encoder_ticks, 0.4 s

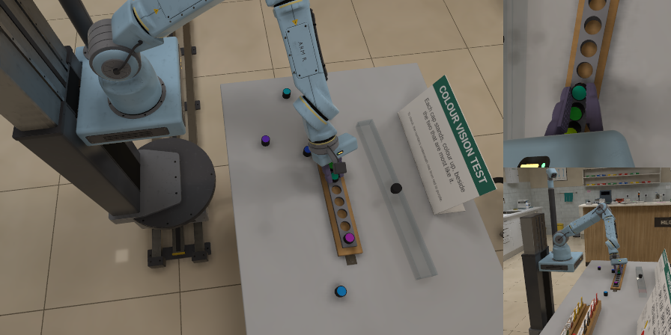R joints -6 56 -51 106 -102 -18 -16, 546 -339 36, 21 -53 -82, -93 -36 -1, 22. Torso joints 524. Base. Camera 320 -659 837, 4 42 -91, 99 -13 -2
1984,2687,1468,3252,893,1845,1869,22,524,0,0,2048

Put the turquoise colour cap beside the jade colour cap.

1979,2689,1462,3252,889,1845,1874,33,524,0,0,2048
